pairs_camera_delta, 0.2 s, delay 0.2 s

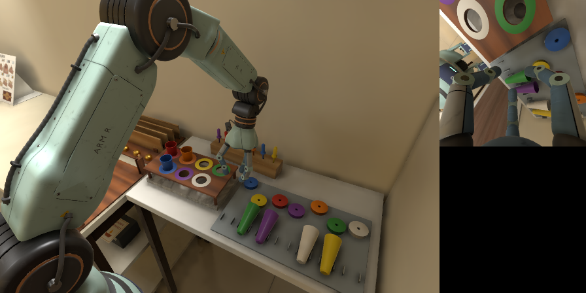R 51 78 755, -12 91 39, 99 14 -3, 46, tips 0 -31 147, 27 16 147, -27 15 146. Base. Camera 644, -5 -80 -60

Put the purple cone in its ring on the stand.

position x=+77 y=+45 z=-34 rotation rx=-10.3 ry=-6.9 rz=+2.5 thumb thumb_x=+0 thumb_y=+0 thumb_z=+0 index index_x=+0 index_y=+0 index_z=+0 middle middle_x=+1 middle_y=+0 middle_z=+0 | base forward=+0 left=+0 turn_left=+0.0
